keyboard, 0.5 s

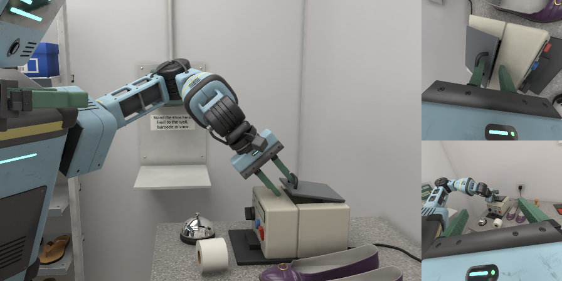R -213 54 602, 78 7 62, 63 -2 -78, 110. L 163 281 912, 64 76 5, -76 65 -5, 32. Camera 433, 0 19 98, 100 0 0

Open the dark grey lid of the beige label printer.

L> d37 r46 w3 j5
